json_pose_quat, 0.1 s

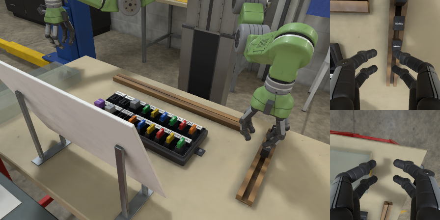R 414 -450 117, 0 0 -100, -99 -17 0, 32, tips 18 -24 146, 18 24 146, -18 24 146, -18 -24 146. L 481 415 90, 0 -1 -100, 1 100 -1, 31, tips 19 24 147, 18 -23 147, -18 -23 147, -18 23 147. Base. Camera 1042 455 530, -69 -42 -59, -54 84 4
{"right": {"position": [0.414, -0.450, 0.117], "rotation": [0.000, -0.766, 0.643, 0.002], "gripper": 0.032, "thumb": [0.018, -0.024, 0.146], "index": [0.018, 0.024, 0.146], "middle": [-0.018, 0.024, 0.146], "ring": [-0.018, -0.024, 0.146]}, "left": {"position": [0.481, 0.415, 0.090], "rotation": [0.000, 0.005, 1.000, -0.005], "gripper": 0.031, "thumb": [0.019, 0.024, 0.147], "index": [0.018, -0.023, 0.147], "middle": [-0.018, -0.023, 0.147], "ring": [-0.018, 0.023, 0.147]}, "base": [0.000, 0.000, 0.000]}

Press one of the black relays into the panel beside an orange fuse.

{"right": {"gripper": 0.033, "index": [0.018, 0.025, 0.146], "middle": [-0.018, 0.025, 0.146], "ring": [-0.018, -0.025, 0.146]}, "left": {"position": [0.477, 0.442, 0.076], "rotation": [0.001, 0.004, 1.000, -0.001]}}
